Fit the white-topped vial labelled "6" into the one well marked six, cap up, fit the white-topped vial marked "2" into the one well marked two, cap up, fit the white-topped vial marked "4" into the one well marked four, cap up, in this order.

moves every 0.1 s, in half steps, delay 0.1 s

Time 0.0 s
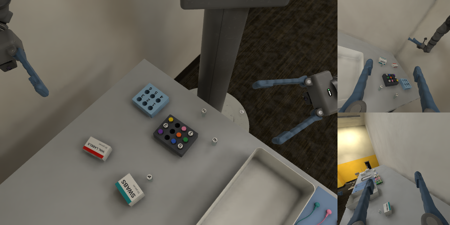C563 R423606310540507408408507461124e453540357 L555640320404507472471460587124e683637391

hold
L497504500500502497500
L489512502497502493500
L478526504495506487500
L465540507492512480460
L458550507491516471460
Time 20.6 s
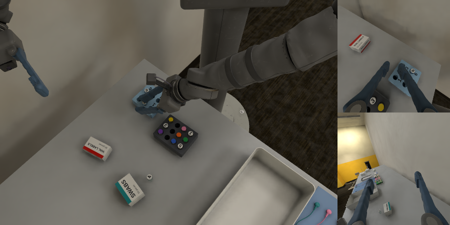C563 R423606310540507408408507461124e453540357 L475680348429569515521500598026e583579333

L514478373499456504500
L513484374499452504500
L515490376499452504500
L515494376499450504500
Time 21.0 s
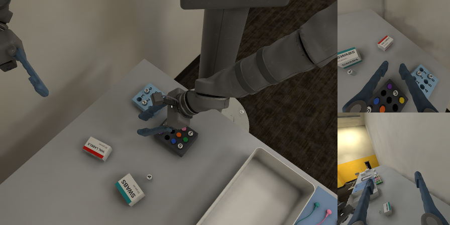C563 R423606310539507408408507461124e453540357 L478677328426568497496500600034e583573335

L515498371499452504500
L515502368499454504500e480496508
L514506380498464503500e493512500
L512508396499474502500
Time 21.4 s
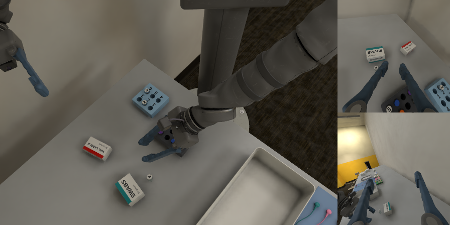C563 R423606310539507408408507461124e453540357 L480677307428566479471499596034e581572336

L510510424497484500500
L507510449
L504510473
hold
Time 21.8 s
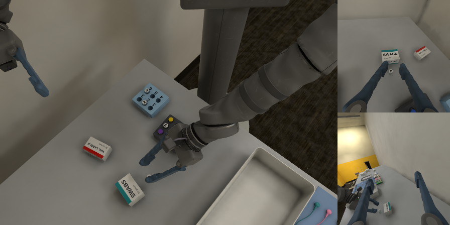C563 R423606310539507408408507461124e453540357 L481679297429565473465500594034e582576334

L501504496500500500500
hold
hold
hold
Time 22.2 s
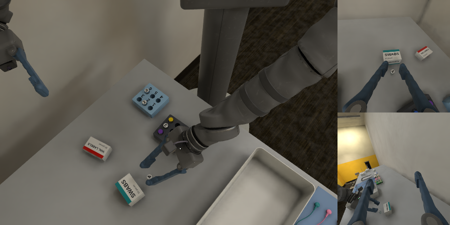C563 R423606310540507408408507461124e453540357 L481679296429565473465500594034e582577334

hold
L496510499
L491522499
L490534497
L492538497
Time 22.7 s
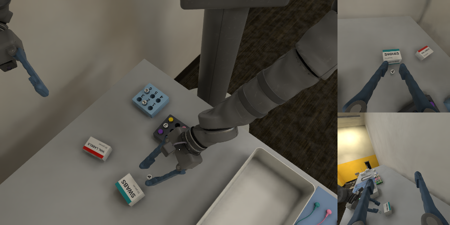C563 R423606310539507408408507461124e453540357 L480682296429565473465500594034e581579334

L496534499
L498526499
L498516499
hold
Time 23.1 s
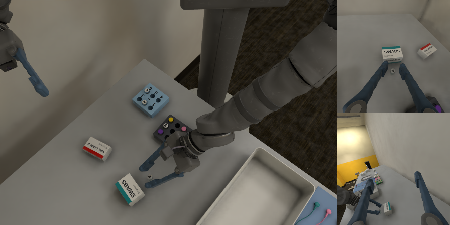C563 R423606310539507408408507461124e453540357 L480687296429565474465500594034e581584334

L500504500
hold
L500502500500500500466
hold
